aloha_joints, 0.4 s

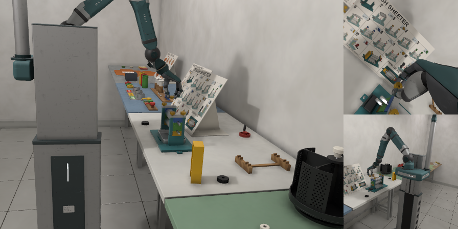R joints 84 36 127 -20 0, 126 -480 1049, 0 0 -100, 10 -100 0, 16, tips 16 31 124, 21 62 125, 4 62 125. Torso joints 849. Base. Camera -1453 -161 1389, 95 -19 -26, -18 -98 6
[1.465, 0.628, 2.212, -0.345, 0.007, 0.17, 0.016, 0.031, 0.124, 0.021, 0.062, 0.125, 0.004, 0.062, 0.125, 0.849, 0.000, 0.000, 0.000]

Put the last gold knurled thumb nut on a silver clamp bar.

[1.536, 0.664, 2.195, -0.361, -0.001, 0.02, 0.017, 0.042, 0.121, 0.021, 0.055, 0.123, 0.004, 0.058, 0.123, 0.849, 0.000, 0.000, 0.001]
